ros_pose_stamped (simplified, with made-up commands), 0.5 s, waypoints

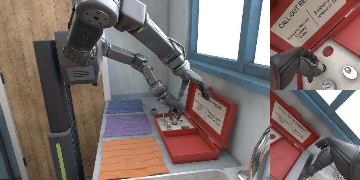R 485 -298 284, 0 0 -100, 100 0 0, 81, tips 13 -10 103, 18 89 104, 3 90 105, -11 90 102, -24 88 86. L 514 -7 57, 0 0 -100, -100 -1 0, 20, tips 12 -22 105, 20 -53 105, 5 -55 106, -9 -36 47, -19 -35 43. Base. Camera 218 -917 514, 8 96 -28, 99 -10 -5
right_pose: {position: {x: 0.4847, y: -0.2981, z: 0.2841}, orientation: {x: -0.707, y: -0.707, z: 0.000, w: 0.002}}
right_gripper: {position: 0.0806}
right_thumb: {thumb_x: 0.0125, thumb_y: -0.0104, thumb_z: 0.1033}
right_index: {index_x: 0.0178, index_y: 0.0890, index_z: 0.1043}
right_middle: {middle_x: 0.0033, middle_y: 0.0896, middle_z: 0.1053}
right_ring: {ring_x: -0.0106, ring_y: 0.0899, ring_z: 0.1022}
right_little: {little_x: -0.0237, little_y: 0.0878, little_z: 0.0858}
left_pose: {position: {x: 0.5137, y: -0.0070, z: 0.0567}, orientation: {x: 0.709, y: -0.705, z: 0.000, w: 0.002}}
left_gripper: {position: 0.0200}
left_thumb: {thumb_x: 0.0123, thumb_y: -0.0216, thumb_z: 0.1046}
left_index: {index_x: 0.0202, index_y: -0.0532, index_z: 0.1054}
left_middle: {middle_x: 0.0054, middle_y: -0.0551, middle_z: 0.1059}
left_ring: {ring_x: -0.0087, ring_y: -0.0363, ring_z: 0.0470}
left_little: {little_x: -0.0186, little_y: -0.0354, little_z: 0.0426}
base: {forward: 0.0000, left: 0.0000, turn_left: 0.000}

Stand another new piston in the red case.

right_pose: {position: {x: 0.4847, y: -0.2981, z: 0.2841}, orientation: {x: -0.707, y: -0.707, z: 0.000, w: 0.001}}
left_pose: {position: {x: 0.5144, y: -0.0073, z: 0.0433}, orientation: {x: 0.709, y: -0.705, z: 0.001, w: 0.003}}
left_gripper: {position: 0.0050}
left_thumb: {thumb_x: 0.0134, thumb_y: -0.0349, thumb_z: 0.1014}
left_index: {index_x: 0.0189, index_y: -0.0461, index_z: 0.1034}
left_middle: {middle_x: 0.0052, middle_y: -0.0490, middle_z: 0.1038}
left_ring: {ring_x: -0.0091, ring_y: -0.0359, ring_z: 0.0469}
left_little: {little_x: -0.0183, little_y: -0.0355, little_z: 0.0426}
